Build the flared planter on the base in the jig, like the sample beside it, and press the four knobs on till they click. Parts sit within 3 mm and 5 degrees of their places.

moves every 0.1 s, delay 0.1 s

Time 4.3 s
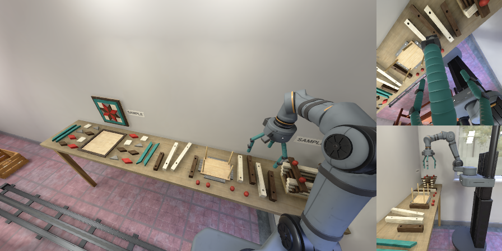C540 R594628350500600500596500473128e586548292

hold
R500501500
Re500495501
Re501490501
Re501487502
Re501485502
Re502484502
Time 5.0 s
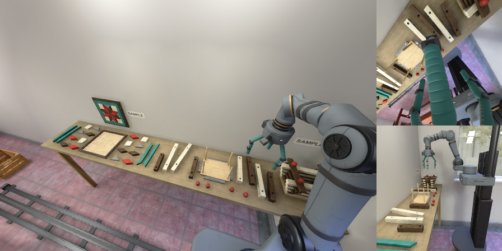C540 R594632350500600500596500473128e586549293

Re502485503
R500500500e501487502
R500499500e501490501
Re500494500
hold
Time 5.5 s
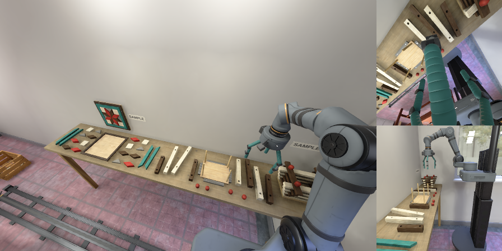C540 R594640350500600500596500473128e587550294

hold
R500506503500500500460
R500515507500500500460
R500527512500500500460
R500536517500500500460
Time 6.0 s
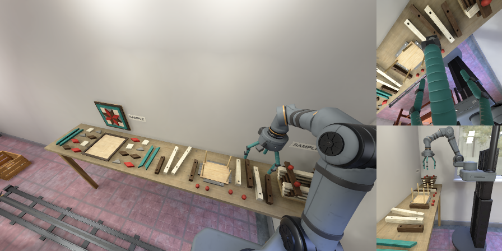C540 R594644351500600500596500473125e587551297

R500542519500500500460
R499544520501501500460
R500544520501501500460
R500544520501500500467
R500544520
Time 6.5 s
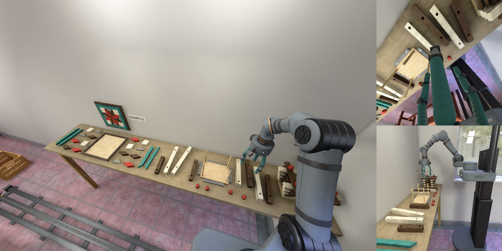C540 R593666361500600499596500472082e588560314

R500544520
R500543520
R500541519501501499500
R500534516
R500527513
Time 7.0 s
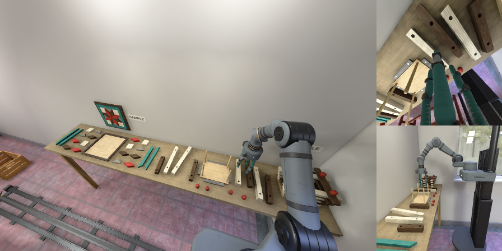C540 R593690372500600499596500472058e589576330

R500518509
R500511505
R500505503
hold
hold
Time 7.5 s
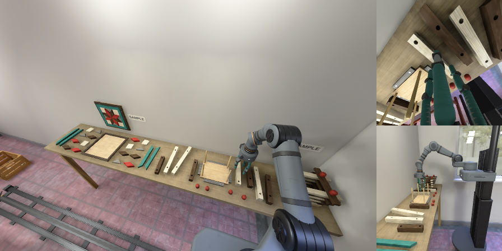C540 R593699376500600499596499472058e588583336

hold
R500505500
R500510501
R500515502e502514501
R500517501e502515502
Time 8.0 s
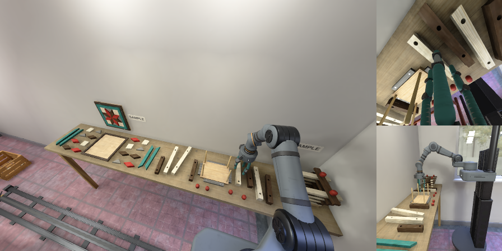C540 R593702376500600500596499472058e588585337

R500514499e501510503
R500508500501500501460e502505503
R499505500501500500460
R500503500500500500460
R500501500500500500460
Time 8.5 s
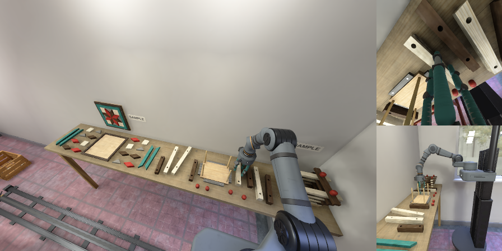C540 R593708376500600500596500471047e589590338

R501500500500500500460
R500500500500500500490
R500500500500500500490
R500500500500500500490
hold
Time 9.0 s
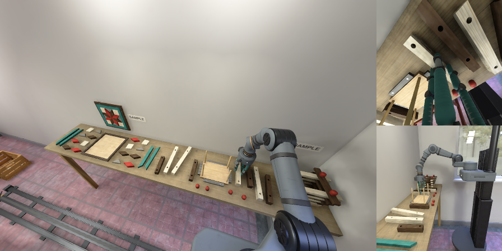C540 R593708377500600500596500472041e589590338

hold
R500492500
R500481500
R500463500
R499449500500501500500
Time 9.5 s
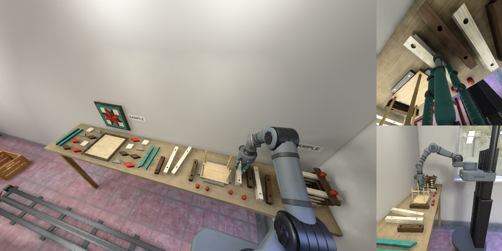C540 R593702376500600500596500472040e589587337

R495441500499505500500
R490439501499510500500
R481442503499519500500
R472447504499528500500
R467457505499533500500
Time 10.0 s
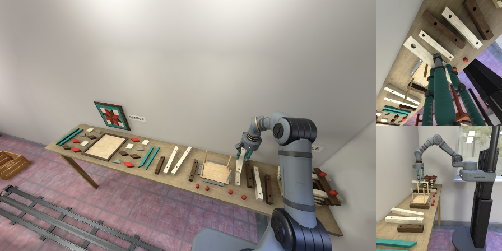C540 R587671377500600501587500451040e584569327

R465468505499534500500
R465478505499535500500
R466485505500536500500
R466492504500535500500
R466498504500535500500e483502503
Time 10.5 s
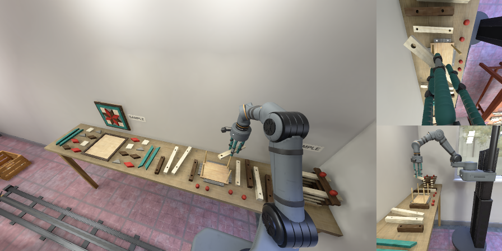C540 R569657379500600500539500408040e573562325

R467505504500534500500
R470511504500531500500
R474516504501526500500
R480518502501521500500
R487515501500514501500
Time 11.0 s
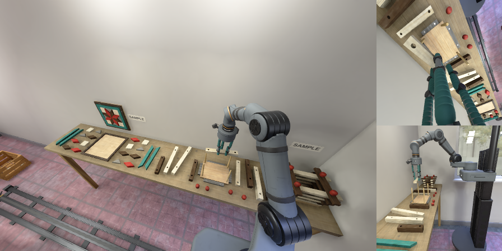C540 R553662381501600500483500401040e563564329

R493511500500507501500
R498507501
R499503500500501500500
R500501500
R500501500
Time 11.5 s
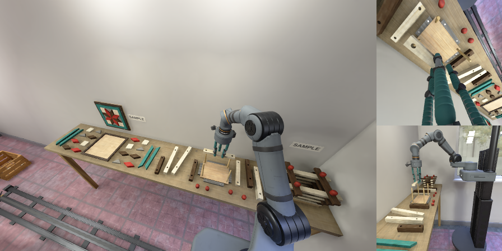C540 R550667381500600500473500404040e561566331

hold
hold
hold
R503501507
R506504514
R506509515
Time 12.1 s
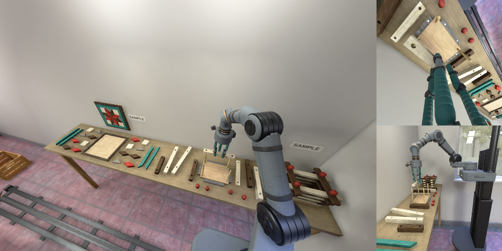C540 R550667383500600500473500404040e561567332

R504512512501500500500
R502510506
R501507501
R500507500
R500510500
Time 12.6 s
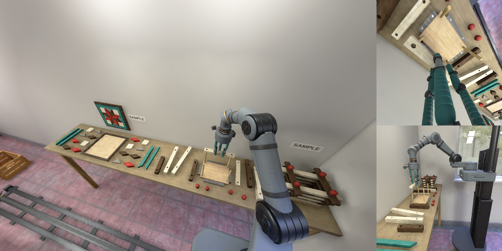C540 R552672388500600500473500404040e561571336

R500519500
R500529500
R500535500
R500537500
R500538500
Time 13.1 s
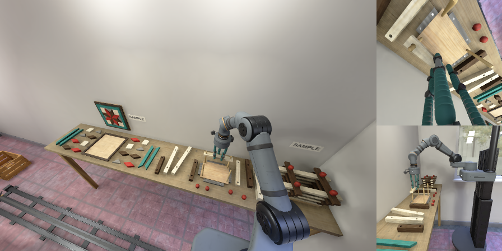C540 R552684388500600500473500404040e561577341

R500537500
R500535500
R500532500
R500523499
R500514499
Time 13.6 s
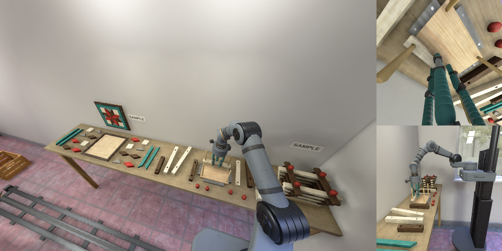C540 R552704388500600500473500404040e560589347

hold
R500502500
hold
hold
R500502500500500500511
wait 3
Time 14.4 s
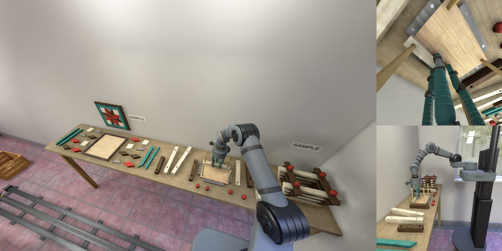C540 R552708388500600500473500404040e560592348

hold
hold
hold
hold
R500496500
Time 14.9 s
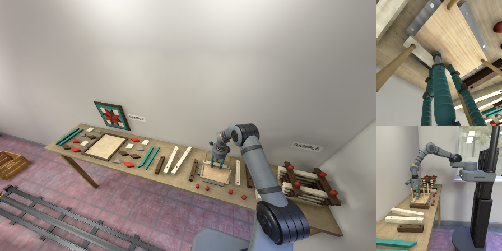C540 R552708387500600500473500404051e560592348

R500488500
R500474500500500500506
R500458500
R502447500499497500500
R505442498499494500500
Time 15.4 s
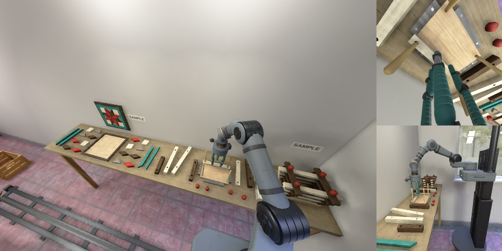C540 R552697388500600501473501404056e560584344

R513444497499487500500
R522449494499477500500
R528459492499470500500
R532471491499467500500
R532482492499466500500e522494487
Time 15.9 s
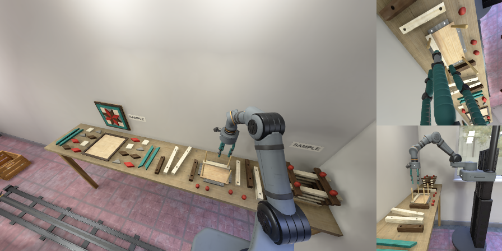C540 R560669385500600501506501400057e566568333

R532489492499466500500
R532496491500466500500
R532503491500466500500
R531511491500466499500
R531518492500466499500
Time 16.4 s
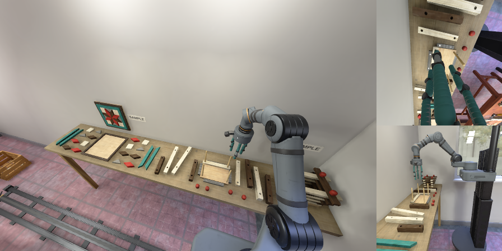C540 R578664381500600500565501424057e578566327

R529529492499468500500
R526542492499472500500
R518551495500480500500
R509554497501489500500
R502549499
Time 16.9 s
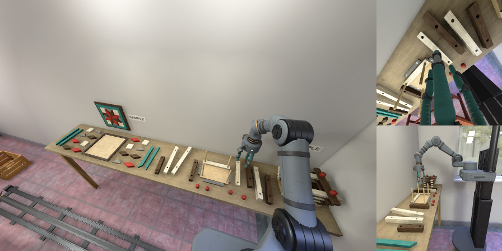C540 R592683377500600499595500468058e587574331

R500540500
R500529500
R500518500
R500509500
R500503500
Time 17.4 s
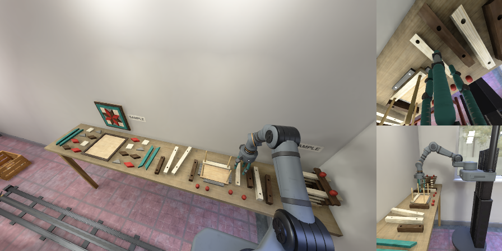C540 R593702376500600500596500471058e589586337

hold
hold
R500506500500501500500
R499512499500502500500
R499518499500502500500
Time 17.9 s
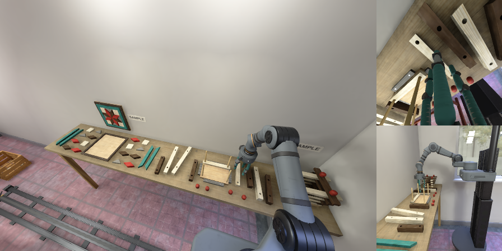C540 R593704376500600500596500471057e589587338

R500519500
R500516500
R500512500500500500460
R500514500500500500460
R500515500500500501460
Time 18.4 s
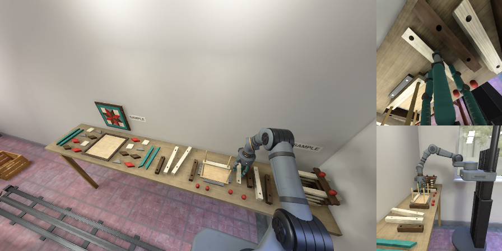C539 R593710377501600500595500469058e589591341

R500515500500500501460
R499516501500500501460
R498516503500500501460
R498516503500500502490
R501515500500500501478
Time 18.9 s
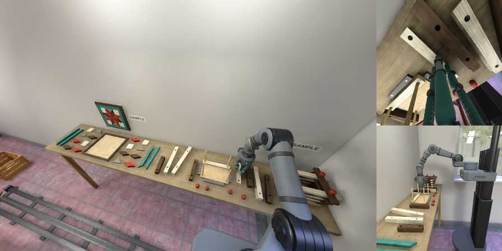C539 R593710378501600500595499469022e589591342

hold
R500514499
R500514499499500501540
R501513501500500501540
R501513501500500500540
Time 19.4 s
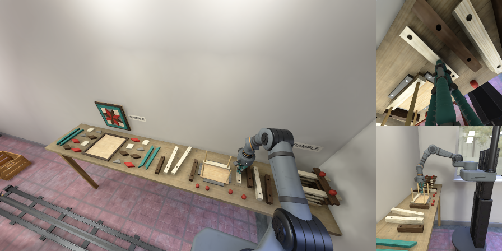C539 R593710377500600500595500469003e589592341

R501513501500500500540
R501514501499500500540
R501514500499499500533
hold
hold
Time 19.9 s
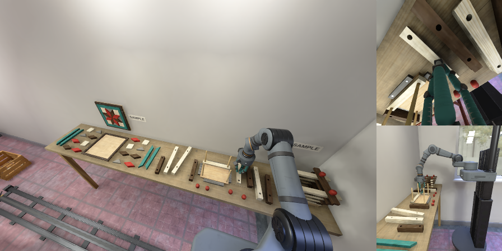C539 R593711377501600500595499468045e589592341

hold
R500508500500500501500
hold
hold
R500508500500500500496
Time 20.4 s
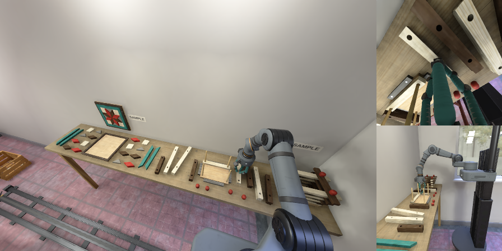C539 R593711377500600500595500469050e589592341

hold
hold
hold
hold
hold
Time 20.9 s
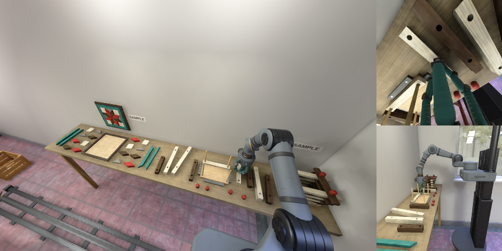C539 R593711377500600500595500469050e589592341

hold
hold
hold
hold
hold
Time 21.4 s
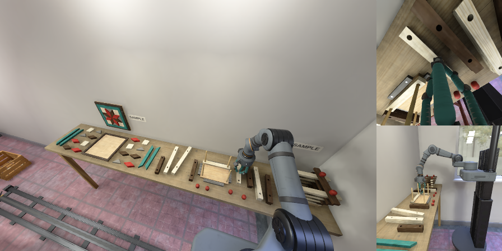C539 R593711377500600500595500469049e589592341

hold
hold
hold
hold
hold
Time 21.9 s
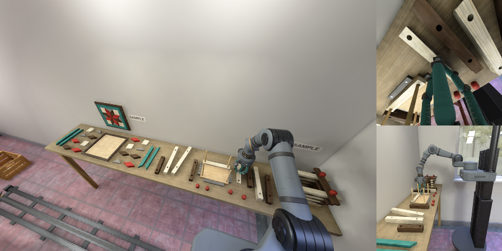C539 R593711377500600500595500469049e589592341

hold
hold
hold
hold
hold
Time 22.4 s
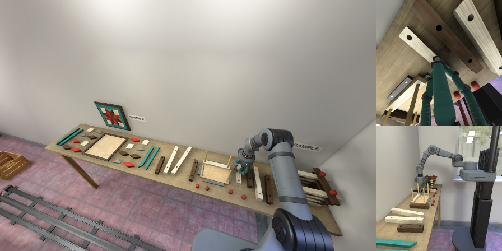C539 R593712377500600500595500469049e589592341

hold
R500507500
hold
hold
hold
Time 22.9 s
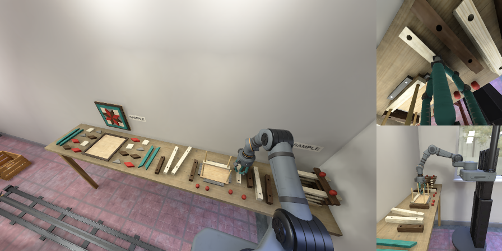C539 R593712377500600500595500469049e589592341

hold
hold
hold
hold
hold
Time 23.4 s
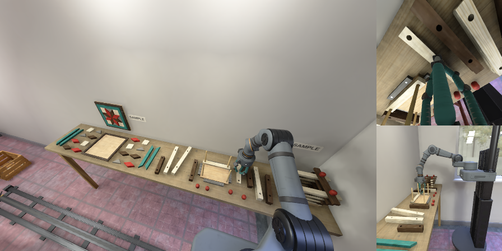C539 R593712377500600500595500469049e589592341

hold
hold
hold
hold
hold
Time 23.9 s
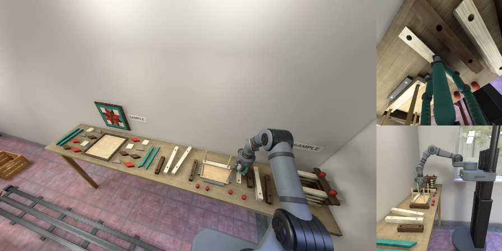C539 R593712377500600500595500469048e589592341

hold
hold
R500505500
R500500500
R501492500e501495495
R502481501e501488493
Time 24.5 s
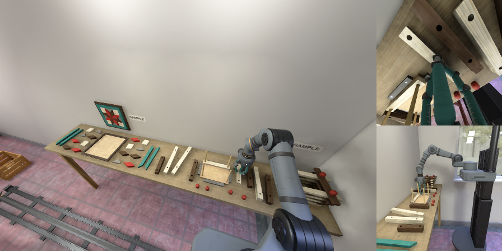C540 R593711376500600500595500469049e589592340

R503474503e501484492
R504479505
R507490507
R507500507
R504505504
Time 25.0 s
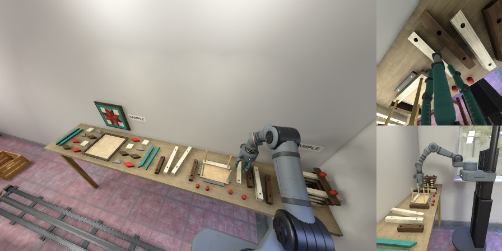C540 R596702378500600500595500469056e590587337

R501504502
hold
hold
hold
R500506500
R500512500
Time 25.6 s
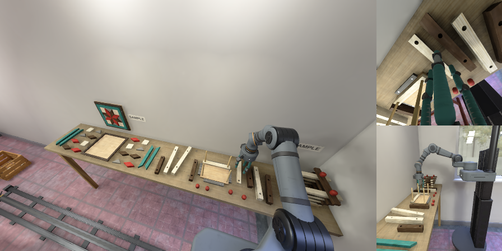C540 R596703379500600500595500469057e590588338

R500517501
R500518501
R500515500
R500509500500500500460
R500505500500500500460
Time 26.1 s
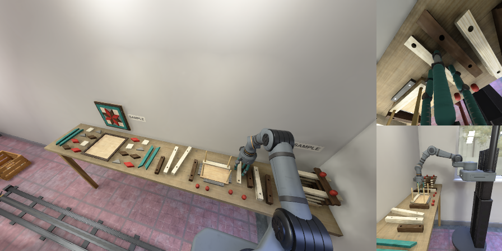C540 R596711379500600500595500469057e591594340

R500503500500500500460
R500502500500500500460
R500501500500500500460
R500501500500500500490
R500501500500500500490
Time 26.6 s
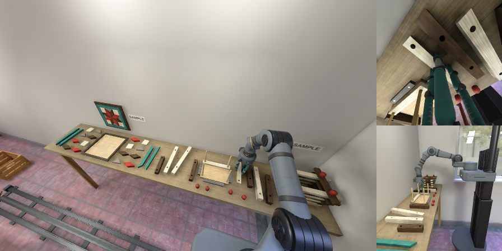C540 R596713380500600500595500469041e591595341

R500501500500500500490
hold
hold
R500493500
R500483500
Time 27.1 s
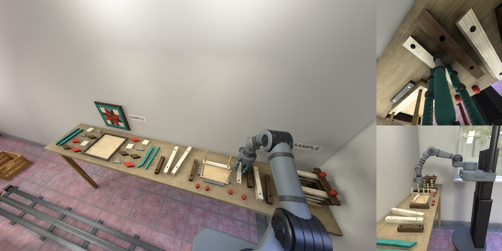C540 R596713380500600500595500469040e591595341

R500467500
R500454500
R499446500
R497443499499502500500
R489445495499509500500
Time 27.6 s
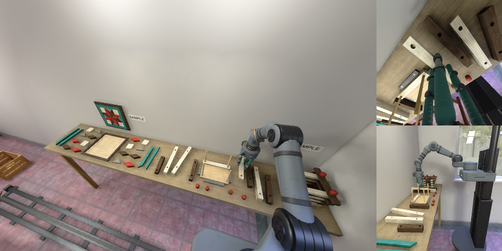C540 R596693380500600501595500469040e590582335

R479448491499517500500
R469455487499525500500
R462462484499530500500
R459471482499532500500
R459478482499533500500e480483480
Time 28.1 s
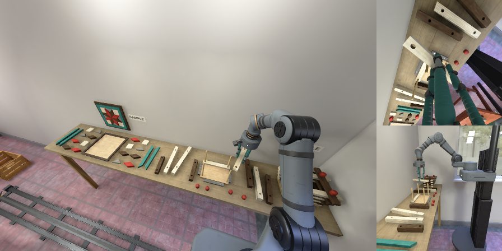C540 R584667374500600501578500437040e581563323

R458484482499533500500
R459488481499533501500
R459493482500533501500
R460498483500533500500
R462505483499531500500
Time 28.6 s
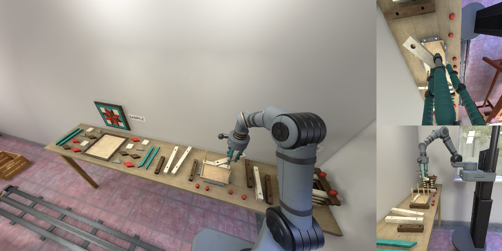C540 R561659364500600501527500404040e570555314

R465510484499528501500
R471514487500524501500
R479516490500518500500
R487514494500511500500
R493510497500506501500
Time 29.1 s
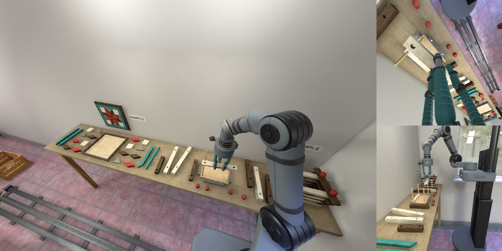C540 R544664356501600500479500402040e561554313

R497506499500503501500
R499503499
hold
R500501500
hold
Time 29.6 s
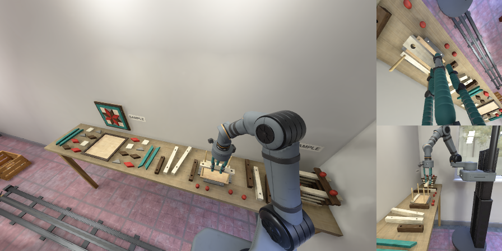C540 R542668355500600500473500404040e559555314

hold
hold
R504501507
R507503514
R507507515
